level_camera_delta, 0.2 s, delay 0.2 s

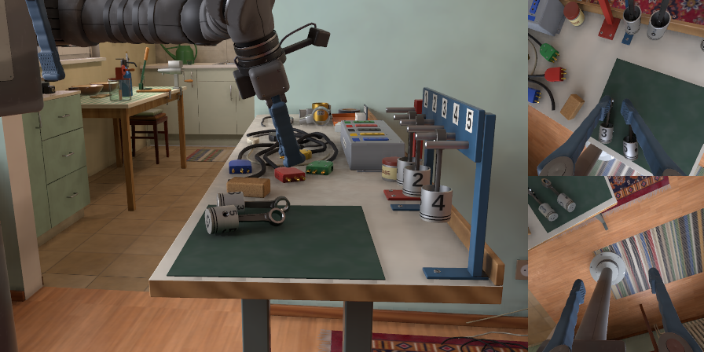R -325 40 727, 0 100 0, -34 0 -94, 124. L 40 171 844, 28 91 30, 16 27 -95, 21. Camera 1165, 0 24 97, 100 2 0

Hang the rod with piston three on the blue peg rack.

R500500500500500500500 L463528503505486544500
